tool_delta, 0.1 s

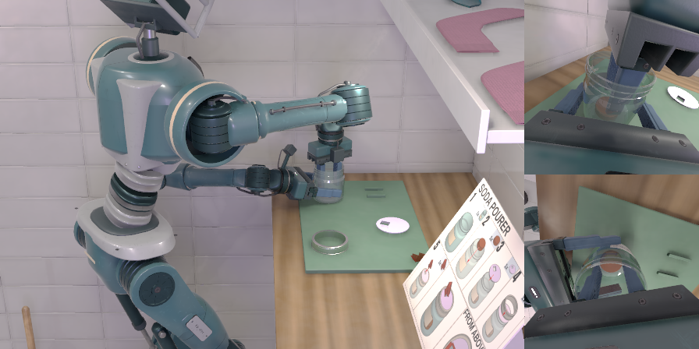R 172 904 1884, 0 100 1, 88 0 48, 37. L 174 914 1884, 91 25 32, 33 1 -95, 84. Base. Camera 961, 0 42 91, 100 1 0

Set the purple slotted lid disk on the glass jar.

R500500457500500500500 L499500500500500500490 B500500500
